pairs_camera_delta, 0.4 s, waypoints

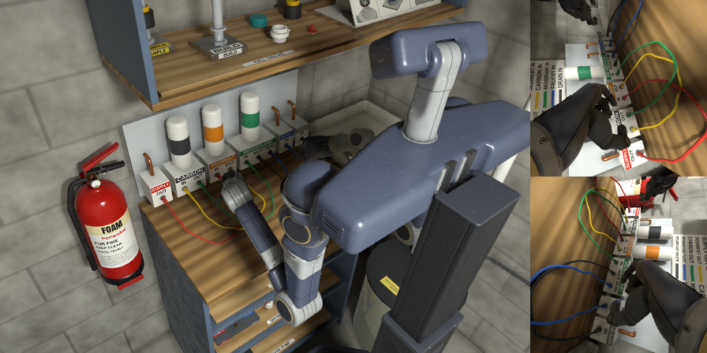R 149 -74 1452, -18 6 98, -97 14 -19, 25, tips 17 19 107, 16 75 108, 7 44 74, -10 40 66, -22 39 59. L -131 55 1295, -63 26 73, -53 54 -65, 26, tips 17 -19 106, 17 -75 108, 6 -44 75, -10 -40 66, -21 -39 60. Base. Camera 1040, 1 -76 -65

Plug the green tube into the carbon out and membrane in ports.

done
